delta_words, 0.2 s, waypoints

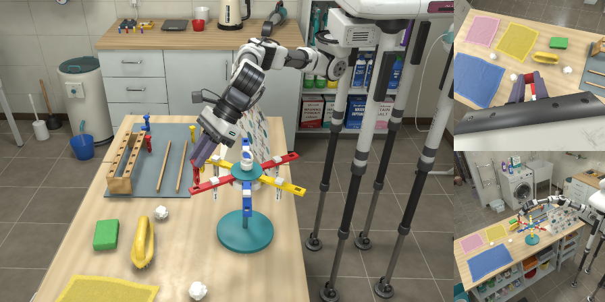R -77 562 783, -54 78 -30, -48 0 88, 19. Base. Camera 1741, 0 57 82, 100 1 0

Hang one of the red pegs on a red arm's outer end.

R left 1 down 2 close 19 B500500500
